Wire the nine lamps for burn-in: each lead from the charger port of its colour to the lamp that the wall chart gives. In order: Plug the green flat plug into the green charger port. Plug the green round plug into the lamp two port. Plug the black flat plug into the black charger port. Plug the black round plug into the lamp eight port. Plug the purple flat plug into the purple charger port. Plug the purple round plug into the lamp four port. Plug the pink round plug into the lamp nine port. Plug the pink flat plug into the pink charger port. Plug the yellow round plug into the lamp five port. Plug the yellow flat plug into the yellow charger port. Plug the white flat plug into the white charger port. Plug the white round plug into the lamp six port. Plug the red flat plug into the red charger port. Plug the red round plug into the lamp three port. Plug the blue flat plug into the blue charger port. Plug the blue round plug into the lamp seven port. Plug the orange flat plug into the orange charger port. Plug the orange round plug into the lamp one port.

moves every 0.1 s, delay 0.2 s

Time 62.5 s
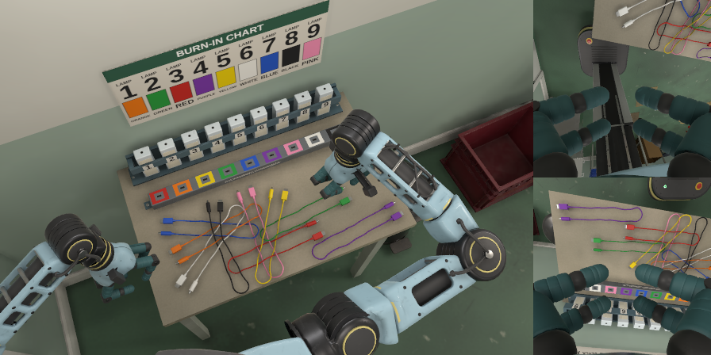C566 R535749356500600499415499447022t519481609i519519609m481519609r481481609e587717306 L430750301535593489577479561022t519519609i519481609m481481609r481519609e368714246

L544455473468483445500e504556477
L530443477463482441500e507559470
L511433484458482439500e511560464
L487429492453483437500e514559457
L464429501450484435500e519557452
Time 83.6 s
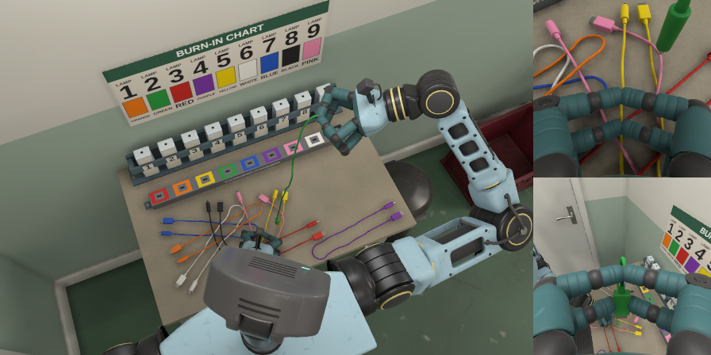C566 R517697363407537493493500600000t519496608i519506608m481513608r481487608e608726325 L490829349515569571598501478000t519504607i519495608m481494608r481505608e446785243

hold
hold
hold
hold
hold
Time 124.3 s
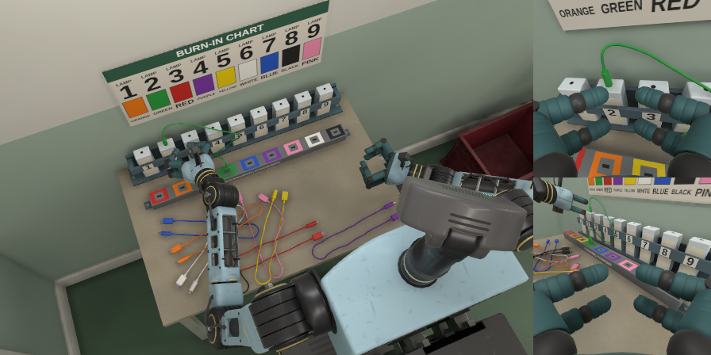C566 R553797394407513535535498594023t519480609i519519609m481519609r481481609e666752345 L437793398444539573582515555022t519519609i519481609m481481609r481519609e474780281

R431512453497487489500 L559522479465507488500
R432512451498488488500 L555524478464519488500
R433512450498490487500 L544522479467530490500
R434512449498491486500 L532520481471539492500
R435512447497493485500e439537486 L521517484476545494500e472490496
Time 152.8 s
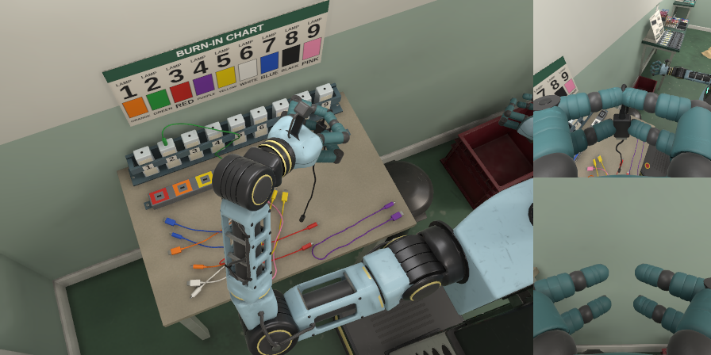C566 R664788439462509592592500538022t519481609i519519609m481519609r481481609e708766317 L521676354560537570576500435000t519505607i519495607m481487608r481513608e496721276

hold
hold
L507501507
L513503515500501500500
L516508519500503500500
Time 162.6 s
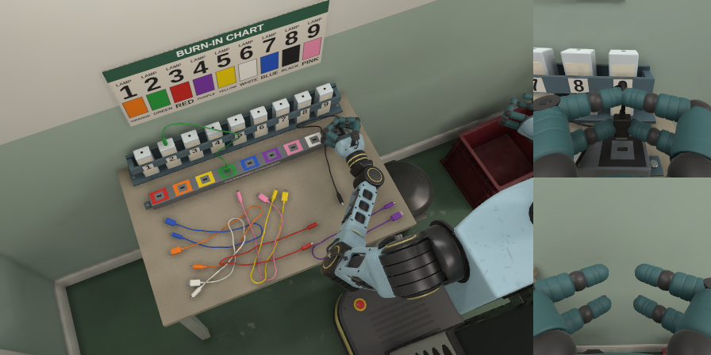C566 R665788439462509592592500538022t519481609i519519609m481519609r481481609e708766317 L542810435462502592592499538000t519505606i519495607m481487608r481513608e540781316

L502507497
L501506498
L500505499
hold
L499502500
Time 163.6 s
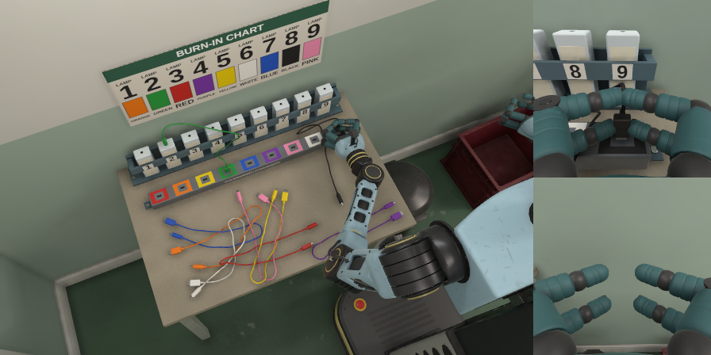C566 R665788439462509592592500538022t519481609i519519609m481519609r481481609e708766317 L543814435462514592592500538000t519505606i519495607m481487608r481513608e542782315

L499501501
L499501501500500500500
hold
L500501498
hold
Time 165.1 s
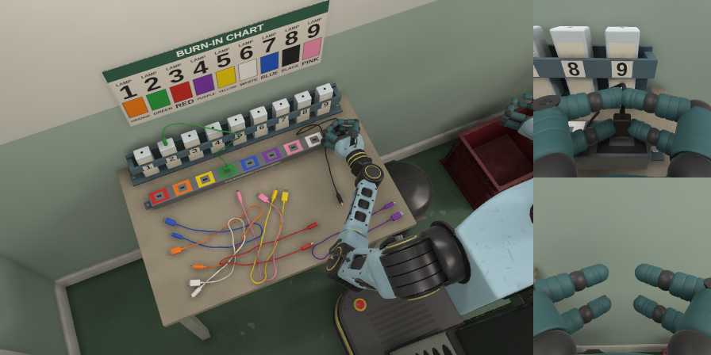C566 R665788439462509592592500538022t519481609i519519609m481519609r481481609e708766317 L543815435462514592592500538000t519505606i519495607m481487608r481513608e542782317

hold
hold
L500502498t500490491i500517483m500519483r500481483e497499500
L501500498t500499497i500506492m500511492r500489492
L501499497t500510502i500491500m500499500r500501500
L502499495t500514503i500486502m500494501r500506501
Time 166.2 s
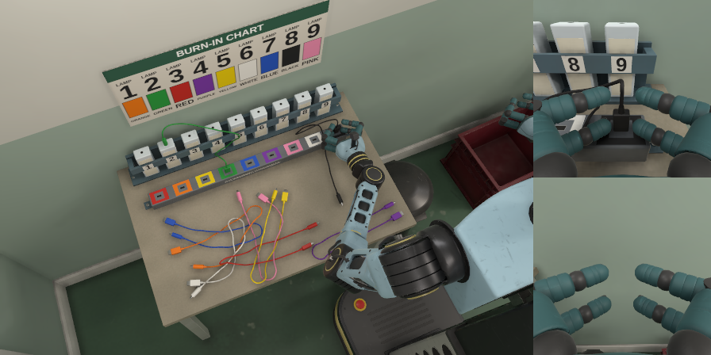C566 R665788439462509592592500538022t519481609i519519609m481519609r481481609e708766317 L543816434462514591592500538022t519520609i519481609m481481609r481519609e542782315

L475473448506509501500i500501500e454483446
L461472442506509501500e445472442
L453473441506508501500e444462444
L448475441e448454448
L447476442504502501500e453448453
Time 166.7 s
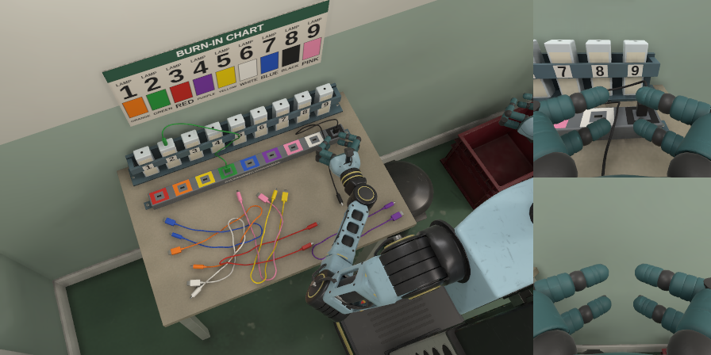C566 R665788439462509592592500538022t519481609i519519609m481519609r481481609e708766317 L538807417470510595595499530022t519519609i519481609m481481609r481519609e528778297

L447476441502499501500
L448476441501496501500
L450476441500493501500
L453476442500492501500
L458478448499492501500
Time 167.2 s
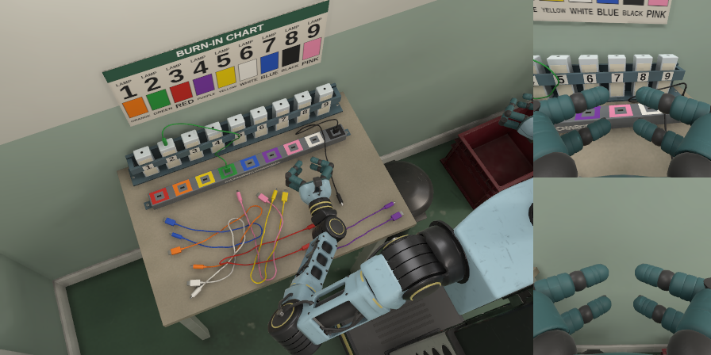C566 R665788439462509592592500538022t519481609i519519609m481519609r481481609e708766317 L516798393473507596596498527022t519519609i519481609m481481609r481519609e509756277

L465480456499492501500
L474485468
L482489478500495501500
L490493487
hold
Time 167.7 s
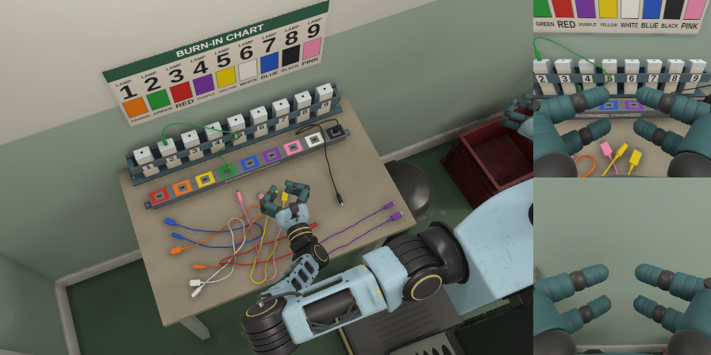C566 R665788439462509592592500538022t519481609i519519609m481519609r481481609e708766317 L500790372465509593593499536022t519519609i519481609m481481609r481519609e497727276

hold
hold
hold
hold
B500503500
B500509500
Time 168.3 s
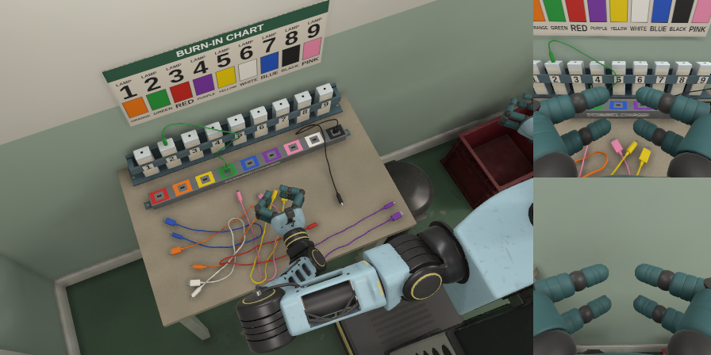C566 R665788439462509592592500538022t519481609i519519609m481519609r481481609e708766317 L497788369462509592592500538022t519519609i519481609m481481609r481519609e495722278

B500516500
B500523500
B500530500
B501536500
B501541500
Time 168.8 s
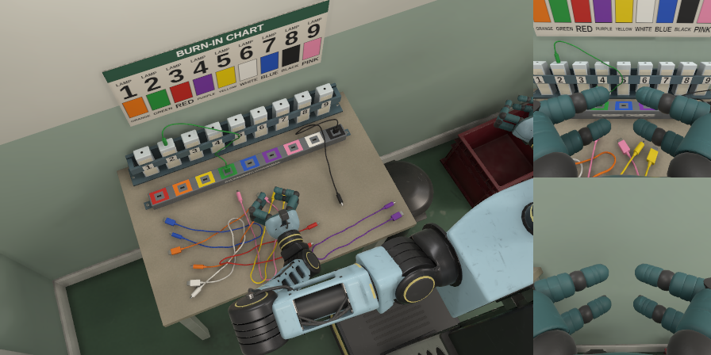C566 R660788437462509592592500538022t519481609i519519609m481519609r481481609e702766315 L492788367462509592592500538022t519519609i519481609m481481609r481519609e490722276

B500546500
B500552500
B501556500
B501560500
B500563500
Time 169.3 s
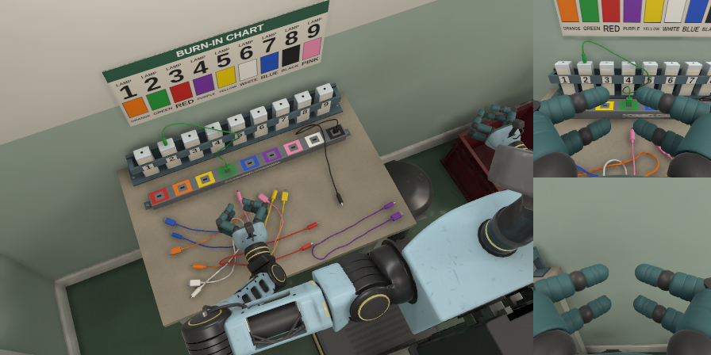C566 R639788428462509592592500538022t519481609i519519609m481519609r481481609e681766306 L471788358462509592592500538022t519519609i519481609m481481609r481519609e469722267

B500566499
L500500499 B501568499
B501569500
B501570500
B501570500
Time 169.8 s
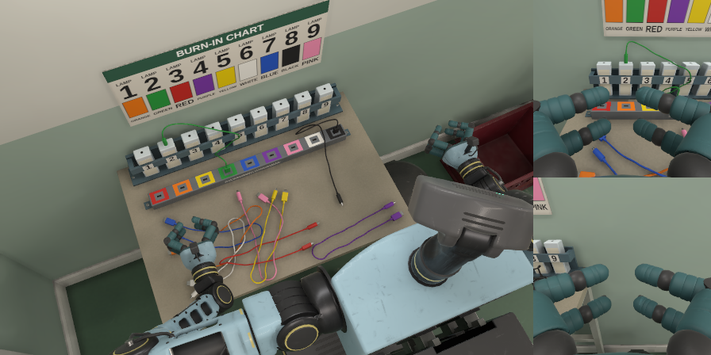C566 R607788415462509592593500538022t519481609i519519609m481519609r481481609e650766294 L440788346462509592593500538022t519519609i519481609m481481609r481519609e438722255

B501569500
B500568500
B500566500
B501563500
B501560500
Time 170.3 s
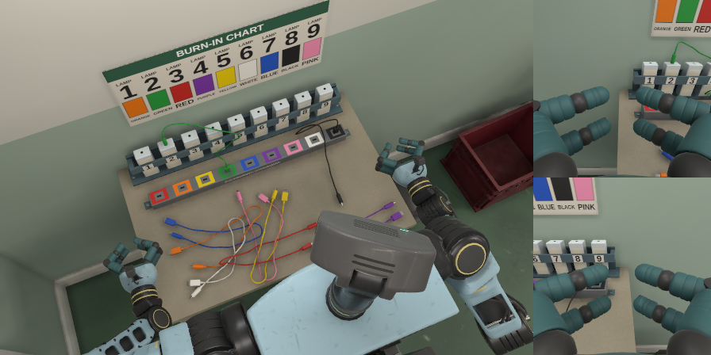C566 R573788402462509592593500538022t519481609i519519609m481519609r481481609e616766280 L405788332462509592592500538022t519519609i519481609m481481609r481519609e404722241

B500556500
B500551500
B501546499
B501541499
B500536500
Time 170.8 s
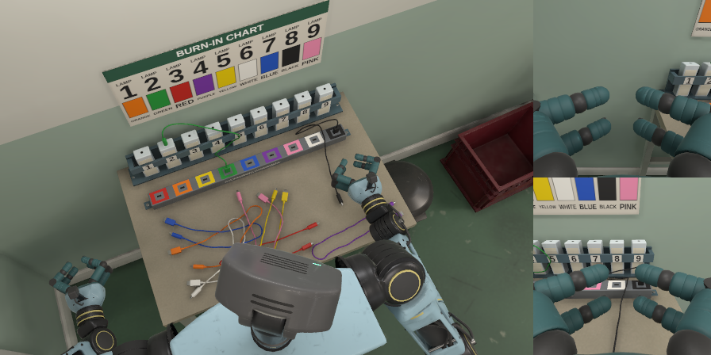C566 R544788390462509592593500538022t519481609i519519609m481519609r481481609e587766268 L377788320462509592593500538022t519519609i519481609m481481609r481519609e375722230

B500529500
B500523500
B500516500
B500509500
hold
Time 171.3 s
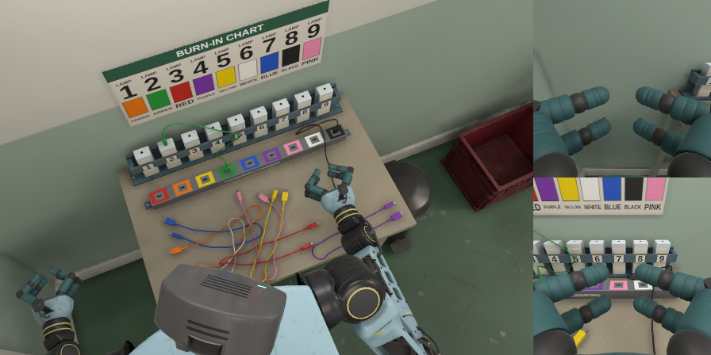C566 R528788383462509592593500538022t519481609i519519609m481519609r481481609e571766262 L360788314462509592593500538022t519519609i519481609m481481609r481519609e359722223

hold
hold
hold
hold
R500498499498501499500
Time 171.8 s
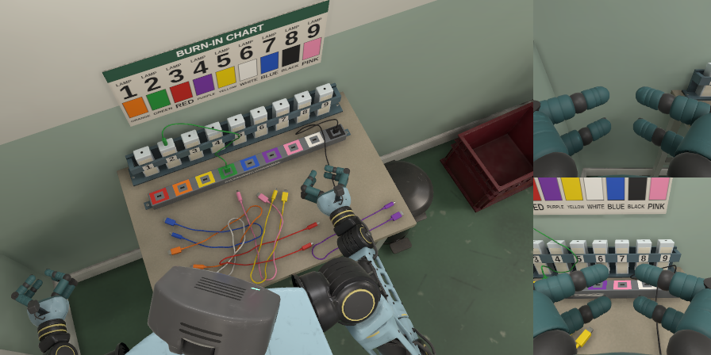C566 R526788383462509592593500538022t519481609i519519609m481519609r481481609e569766261 L359788314462509592593500538022t519519609i519481609m481481609r481519609e357722223

R501498499494503497500
R503501497488506493500
R505506494482508490500
R508513490476510488500
R510520488471512488500
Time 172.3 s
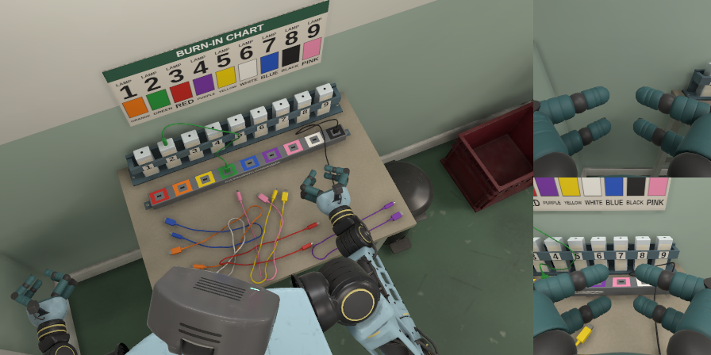C566 R527788383465515593594499535022t519481609i519519609m481519609r481481609e571764261 L359788313462509592593500538022t519519609i519481609m481481609r481519609e357722223

R513526488467512488500e532482535
R515530488463511488500
R518532490461508489500
R520532493459506490500
R522530496459503491500
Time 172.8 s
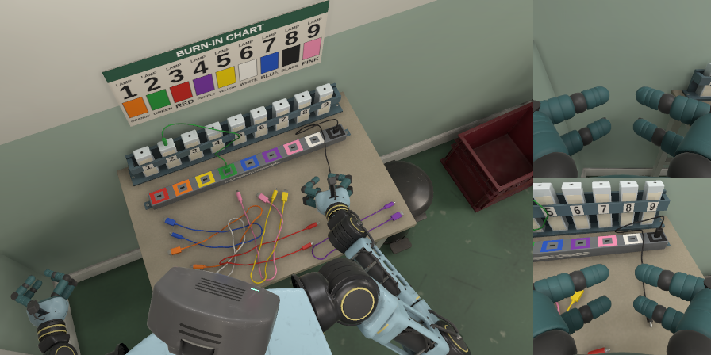C566 R531797378484555582597495522022t519481609i519519609m481519609r481481609e583757271 L359788313462509592593500538022t519519609i519481609m481481609r481519609e357722223

R523528500458501493500e515479568
R523527503458498494500e509477569
R523526505459496495500
R521523506464495496500
R518520506471496497500
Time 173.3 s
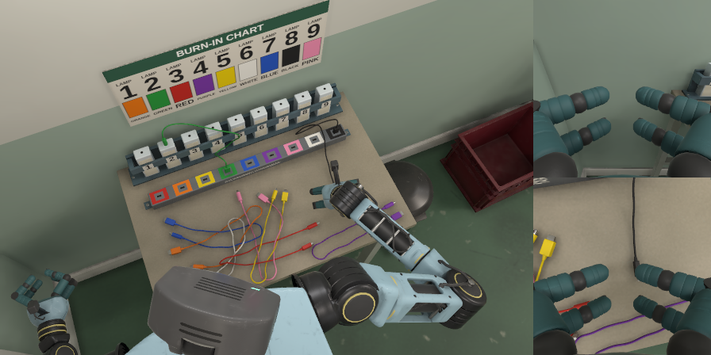C566 R539811376496592540598495521022t519481609i519519609m481519609r481481609e590750296 L359788313462509592593500538022t519519609i519481609m481481609r481519609e357722223

R513517505480497498500
R507514502489498499500
R503509500495499499500
R501505499
hold
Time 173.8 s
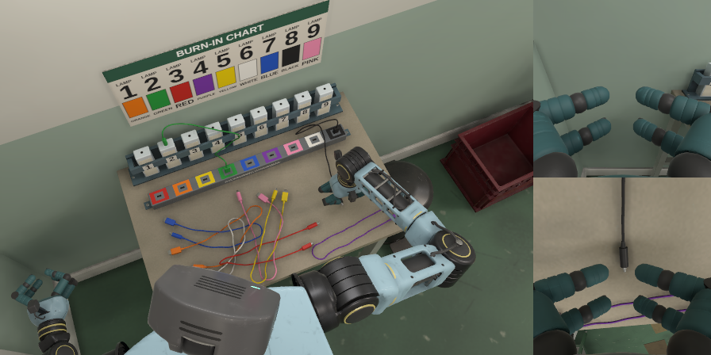C566 R546820377500600501596500528022t519481609i519519609m481519609r481481609e587749313 L359788314462509592593500538022t519519609i519481609m481481609r481519609e357722223

hold
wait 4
R499499499
hold
hold
hold
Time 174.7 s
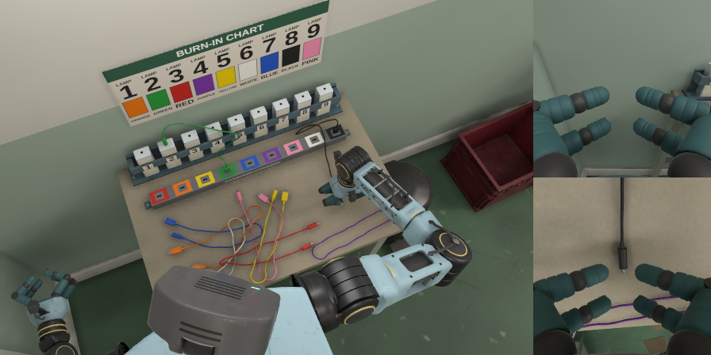C566 R546822377500600500596500528022t519481609i519519609m481519609r481481609e586750314 L359788314462509592593500538022t519519609i519481609m481481609r481519609e357722223

R500504503500499500500t500501500i500499500r500501500
R499508507t500503498i500496498m500496498r500504498
R497515512500498500500t500501500i500499500m500499500r500501500
R496520515500497500500t500504498i500495497m500495497r500505497
R496523514500497500500t500500501i500500501m500500501r500500501
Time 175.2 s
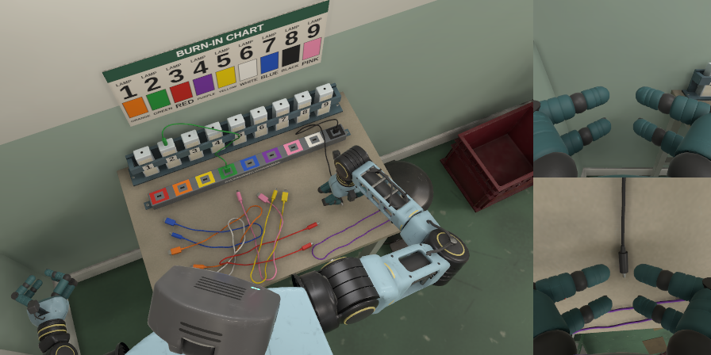C566 R546823378500600500596500529019t519483608i519517609m481518608r481483608e585751315 L359788313462509592593500538022t519519609i519481609m481481609r481519609e357722223

R497524511501497500500t500502499i500496499m500496499r500504499
R498521507t500499501i500501502m500501502r500499502
R499518503i500501501r500499501
R500513501
R500508500
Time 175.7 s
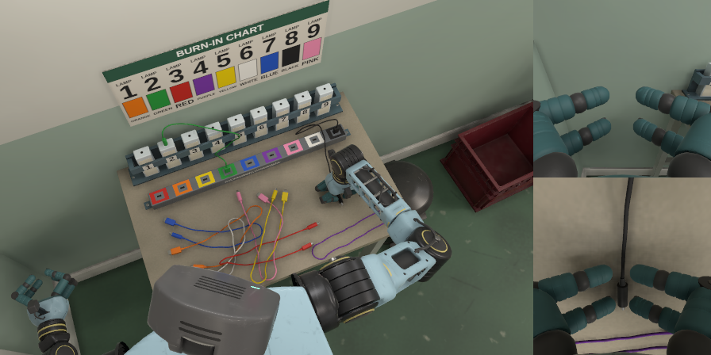C566 R544833383500600500595500532015t519484608i519515609m481515608r481485609e579757318 L359788314462509592593500538022t519519609i519481609m481481609r481519609e357722223

hold
Rr500499501
Ri500501501
Rm500501501r500498501
hold
Rt500499501r500498502
Rt500504501i500496501m500496501r500504501
hold
Rt500504501i500496501m500496501r500504501
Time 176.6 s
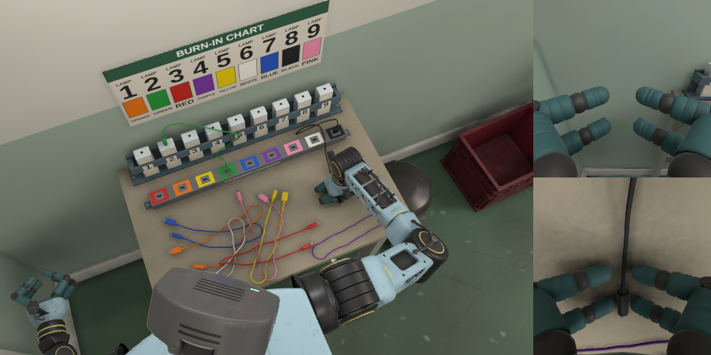C566 R544834384500600501595500533016t519484608i519516608m481516608r481484608e577759318 L359788313462509592593500538022t519519609i519481609m481481609r481519609e357723222

Rt500504501i500495501m500496501r500504501
Rt500504501m500501501r500499501
Rt500505500i500495500
Rt500505500i500495500
Rt500505501
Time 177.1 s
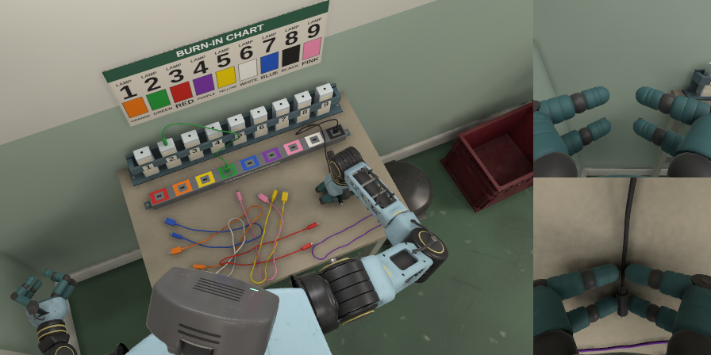C566 R544834384500600501595500533004t519490609i519510609m481512609r481488609e577759318 L359788313462509592593500538022t519519609i519481609m481481609r481519609e357722222

Ri500495501
Rt500501499i500498498m500498499r500502499
Rt500503497i500494496m500494497r500506497
Rt500505496i500491494m500491495r500509495
R501502499t500505496i500491494m500491495
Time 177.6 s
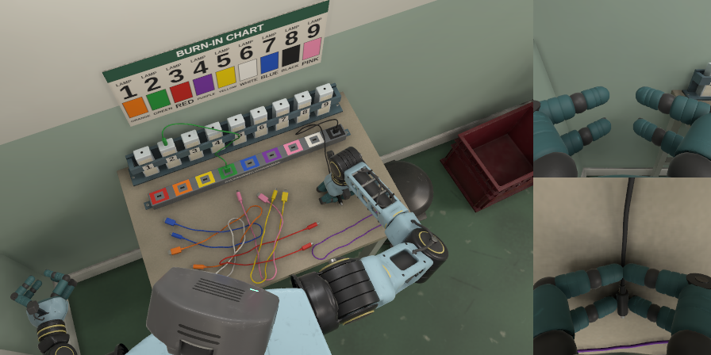C566 R544834384500600501595500533000t519494610i519508610m481513609r481487609e577759318 L358788313462509592593500538022t519519609i519481609m481481609r481519609e357722223

R501497499
R501491499
R501484499
R501482499r500508495
hold
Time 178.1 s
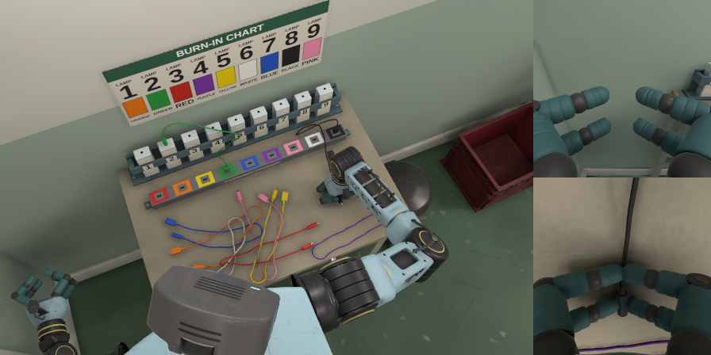C566 R544834384500600500595500533000t519494608i519507608m481511608r481489608e578758318 L359788314462509592593500538022t519519609i519481609m481481609r481519609e357722223

R500494498
R500498499
hold
hold
hold
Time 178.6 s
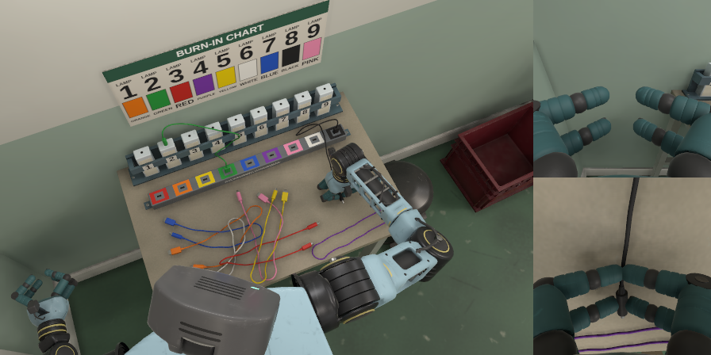C566 R544829384500600500595500533000t519494608i519507608m481511608r481489608e579757318 L359788314462509592593500538022t519519609i519481609m481481609r481519609e357722223

hold
R500491499
R500479500
R499461503504499502500e515480500
R497445508510499504500
R494435514517498507500
R491431521524497509500
